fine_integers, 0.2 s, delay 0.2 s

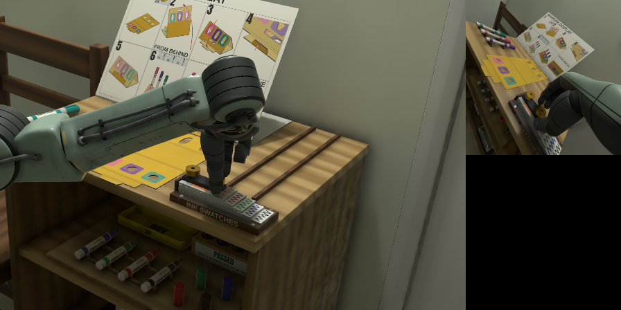R 522 -237 60, 12 10 -99, 72 68 16, 32, tips 19 31 148, 31 81 150, 9 81 149, -13 48 80. Camera -122 -898 537, 65 63 -43, 73 -68 9
52203,-23727,5999,12180,28095,2195,3171,1919,3063,14846,3077,8146,14969,857,8142,14934,-1329,4835,7955

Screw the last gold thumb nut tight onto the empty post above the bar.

52196,-23707,5850,11443,28541,2202,3214,1905,3079,14846,3073,8203,14954,855,8200,14978,-1320,4837,7949
